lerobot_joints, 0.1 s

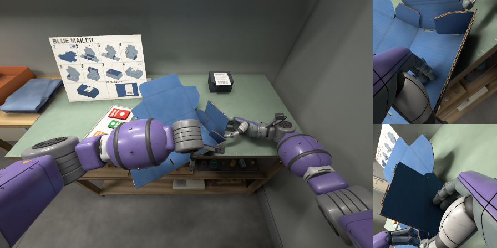R joints 51 31 -22 58 118 -74 2, 508 -142 63, -38 93 -5, 89 35 -28, 63, tips 14 14 124, 21 93 126, 4 92 125, -12 92 121. L joints 77 22 -80 111 31 -92 76, 411 -23 27, -22 3 -98, -97 11 22, 81, tips 15 1 124, 20 -93 125, 3 -99 124, -12 -90 122. Torso joints 439. Base. Head 0 50. Camera 160 0 518, 64 0 -77, 0 -100 0
{"right_j1.pos": 51.4, "right_j2.pos": 31.0, "right_j3.pos": -22.4, "right_j4.pos": 57.9, "right_j5.pos": 118.4, "right_j6.pos": -73.8, "right_j7.pos": 2.2, "right_grip.pos": 66, "right_thumb_x.pos": 13.9, "right_thumb_y.pos": 13.6, "right_thumb_z.pos": 124.2, "right_index_x.pos": 21.3, "right_index_y.pos": 92.5, "right_index_z.pos": 125.8, "right_middle_x.pos": 4.3, "right_middle_y.pos": 91.8, "right_middle_z.pos": 125.4, "right_ring_x.pos": -12.5, "right_ring_y.pos": 92.4, "right_ring_z.pos": 121.4, "left_j1.pos": 77.0, "left_j2.pos": 21.8, "left_j3.pos": -80.3, "left_j4.pos": 111.3, "left_j5.pos": 31.4, "left_j6.pos": -91.7, "left_j7.pos": 76.0, "left_grip.pos": 85, "left_thumb_x.pos": 15.4, "left_thumb_y.pos": 0.7, "left_thumb_z.pos": 124.4, "left_index_x.pos": 20.5, "left_index_y.pos": -92.9, "left_index_z.pos": 125.1, "left_middle_x.pos": 2.6, "left_middle_y.pos": -98.7, "left_middle_z.pos": 123.7, "left_ring_x.pos": -12.3, "left_ring_y.pos": -90.5, "left_ring_z.pos": 121.6, "t1.pos": 439.1, "forward.pos": 0.0, "left.pos": 0.0, "turn_left.pos": 0.0, "pan.pos": 0.0, "tilt.pos": 50.0}

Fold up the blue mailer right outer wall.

{"right_j1.pos": 46.7, "right_j2.pos": 32.7, "right_j3.pos": -21.3, "right_j4.pos": 67.6, "right_j5.pos": 119.7, "right_j6.pos": -68.2, "right_j7.pos": 13.1, "right_grip.pos": 74, "right_thumb_x.pos": 14.5, "right_thumb_y.pos": 4.5, "right_thumb_z.pos": 124.3, "right_index_x.pos": 21.4, "right_index_y.pos": 91.6, "right_index_z.pos": 125.3, "right_middle_x.pos": 4.3, "right_middle_y.pos": 91.6, "right_middle_z.pos": 125.4, "right_ring_x.pos": -12.5, "right_ring_y.pos": 92.6, "right_ring_z.pos": 121.4, "left_j1.pos": 76.6, "left_j2.pos": 21.8, "left_j3.pos": -80.3, "left_j4.pos": 110.2, "left_j5.pos": 32.5, "left_j6.pos": -90.8, "left_j7.pos": 75.3, "left_grip.pos": 83, "left_thumb_x.pos": 15.3, "left_thumb_y.pos": -1.3, "left_thumb_z.pos": 124.7, "left_index_x.pos": 20.7, "left_index_y.pos": -93.0, "left_index_z.pos": 125.9, "left_middle_x.pos": 4.2, "left_middle_y.pos": -95.4, "left_middle_z.pos": 125.1, "left_ring_x.pos": -12.4, "left_ring_y.pos": -90.3, "left_ring_z.pos": 121.6, "t1.pos": 438.8, "forward.pos": 0.0, "left.pos": 0.1, "turn_left.pos": 0.0, "pan.pos": 0.0, "tilt.pos": 50.0}
